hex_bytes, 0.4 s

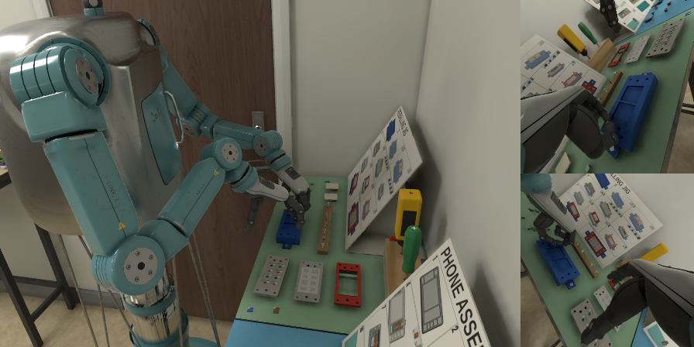R 2 506 740, 0 100 0, 99 0 12, 96, tips 15 -12 123, 21 106 124, 4 106 125. L 76 599 931, 6 100 -6, -73 8 68, 0, tips 18 -36 106, 19 -53 108, 7 -45 63. Base. Camera 624, -3 45 89, 100 6 0

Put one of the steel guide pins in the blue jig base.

800800800800800800000800800800800800800800800800800800800800800800F277FE8418097F37A880480080781A800800800
